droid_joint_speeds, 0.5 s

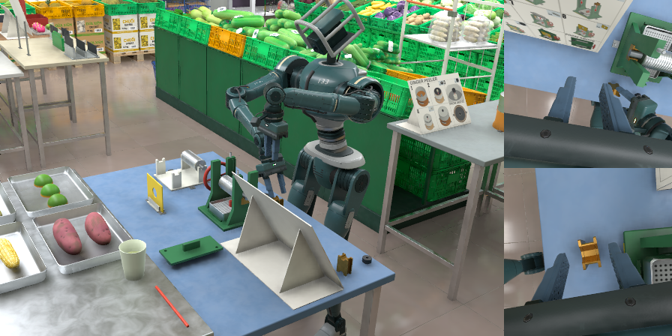R joints 80 0 -103 79 -91 51 -16, 412 163 932, -3 42 -91, 100 8 0, 52. L joints 105 41 -94 70 -81 100 27, 554 293 1164, 0 1 -100, -5 -100 -1, 31. Torso joints 480. Base. Camera 1633 1635 1861, -55 -74 -40, -81 59 3

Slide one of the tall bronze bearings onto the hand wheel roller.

[-0.12, -0.07, -0.06, -0.13, -0.07, -0.08, -0.02, 0.53, 0.00, 0.00, 0.00, 0.00, 0.00, 0.00, 0.00, 0.71, 0.000, 0.000, 0.000, 0.000]
